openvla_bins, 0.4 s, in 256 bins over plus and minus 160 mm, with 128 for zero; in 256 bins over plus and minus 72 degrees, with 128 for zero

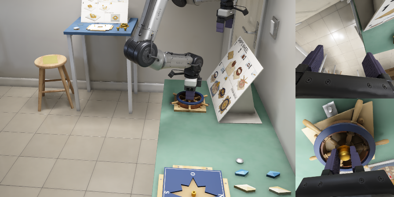R 204 -15 1508, 1 87 48, 24 -47 85, 27. L 414 -383 1697, 0 88 48, -62 38 -69, 94. Base. Camera 770, 0 -87 -49

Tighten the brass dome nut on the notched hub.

129 131 129 128 183 159 0 128 128 128 128 128 128 255 128 128 128
